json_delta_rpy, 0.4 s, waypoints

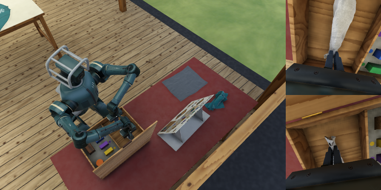R 499 -67 65, 10 -2 -99, -35 -94 -1, 5. L 336 -8 64, 1 0 -100, -34 -94 0, 5. Base. Camera 924 -519 1485, -31 48 -82, 86 50 -3

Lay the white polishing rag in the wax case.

{"right": {"position": {"x": 0.0, "y": -0.3, "z": -25.9}, "rotation": {"roll": 0.0, "pitch": -0.1, "yaw": 0.0}, "grip": 0.03}, "left": {"position": {"x": -0.3, "y": -0.3, "z": -25.5}, "grip": 0.04}, "base": {"forward": 0.1, "left": 0.1, "turn_left": 0.0}}
